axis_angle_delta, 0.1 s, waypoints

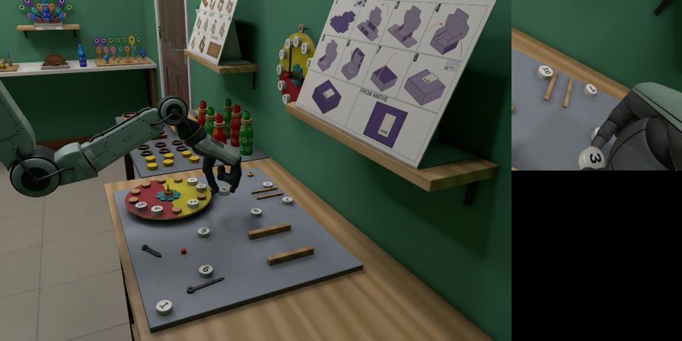R 532 -350 93, 0 -1 -100, 58 -81 1, 12, tips 19 35 148, 20 80 150, 9 53 79, -14 50 71. Base. Camera -303 -932 610, 79 45 -42, 51 -86 2

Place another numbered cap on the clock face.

position: -2.7 2.1 1.5; rotation: 0.00 0.02 1.00 21.0; gripper: 0.0; thumb: 0.1 1.2 -0.3; index: 0.2 -1.2 -0.3; middle: 0.0 0.1 -0.3; ring: 0.0 0.1 -0.4
